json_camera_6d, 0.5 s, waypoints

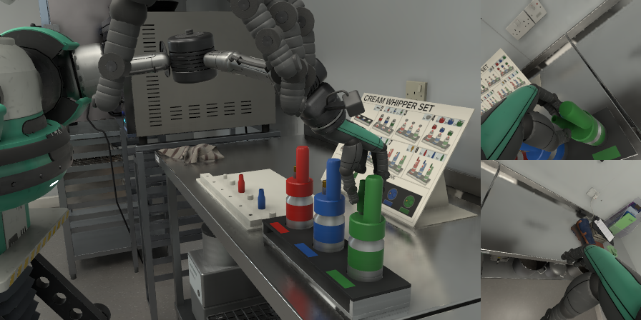R -27 -42 285, 3 97 24, 99 1 -14, 96, tips 15 -12 123, 21 106 124, 4 106 125, -13 107 122, -28 104 102. L 203 56 759, 6 96 25, -91 16 -39, 18, tips 14 -30 125, 24 -63 126, 6 -63 126, -10 -43 56, -22 -42 51. Base. Camera 426, -3 -97 -25
{"right": {"position": [-0.027, -0.042, 0.285], "rotation": [0.134, -0.245, 0.960, 0.991, 0.008, -0.137], "gripper": 0.096, "thumb": [0.015, -0.012, 0.123], "index": [0.021, 0.106, 0.124], "middle": [0.004, 0.106, 0.125], "ring": [-0.013, 0.107, 0.122], "little": [-0.028, 0.104, 0.102]}, "left": {"position": [0.203, 0.056, 0.759], "rotation": [0.415, 0.207, -0.886, -0.907, 0.163, -0.387], "gripper": 0.018, "thumb": [0.014, -0.030, 0.125], "index": [0.024, -0.063, 0.126], "middle": [0.006, -0.063, 0.126], "ring": [-0.010, -0.043, 0.056], "little": [-0.022, -0.042, 0.051]}, "base": [0.000, 0.000, 0.000]}

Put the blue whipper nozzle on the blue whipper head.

{"right": {"position": [-0.027, -0.043, 0.285], "rotation": [0.134, -0.245, 0.960, 0.991, 0.008, -0.137], "gripper": 0.096, "thumb": [0.015, -0.012, 0.123], "index": [0.021, 0.106, 0.124], "middle": [0.004, 0.106, 0.125], "ring": [-0.013, 0.107, 0.122], "little": [-0.028, 0.104, 0.102]}, "left": {"position": [0.190, -0.036, 0.762], "rotation": [0.415, 0.207, -0.886, -0.908, 0.162, -0.387], "gripper": 0.028, "thumb": [0.015, -0.025, 0.125], "index": [0.024, -0.069, 0.126], "middle": [0.006, -0.068, 0.126], "ring": [-0.010, -0.040, 0.065], "little": [-0.021, -0.039, 0.058]}, "base": [0.000, 0.000, 0.000]}
